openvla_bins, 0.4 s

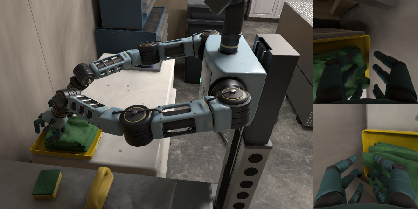R -424 35 1089, -61 70 37, 79 56 25, 33, tips 19 -25 131, 19 25 131, -19 25 131, -19 -25 131. L -435 105 997, -59 58 57, -79 -56 -25, 33, tips 18 25 131, 19 -25 131, -19 -25 131, -19 25 131. Base. Camera 764, 1 -81 -59

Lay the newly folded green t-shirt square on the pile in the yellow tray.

118 127 129 130 120 140 77 128 128 128 128 128 128 128 128 128 128 128 128 119 127 128 130 119 140 76 128 128 128 128 128 128 128 128 128 128 128 128 128 128 128
